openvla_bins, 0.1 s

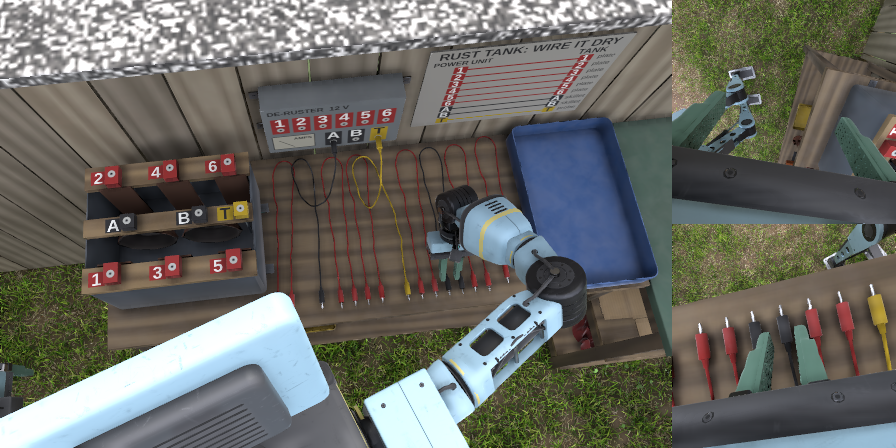R 271 120 1309, 5 78 62, -99 11 -5, 22. L -528 312 919, 0 31 95, -9 -94 31, 110. Base. Camera 2075, 1 -32 -95

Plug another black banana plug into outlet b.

128 131 132 128 128 128 52 128 128 128 128 128 128 255 128 128 128
